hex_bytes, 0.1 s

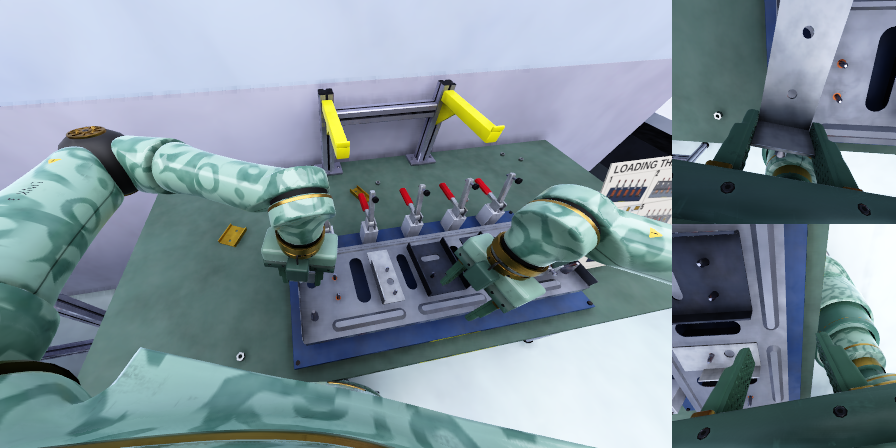R 234 418 153, -18 98 -8, 36 0 -93, 62. L -65 402 185, -10 99 -2, 99 10 -5, 50. Base. Head 10 52. Camera 591, 0 79 62, 100 0 0

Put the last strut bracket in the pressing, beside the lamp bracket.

8008008008008008007097A88E88B57A7805758A3F800800800800800
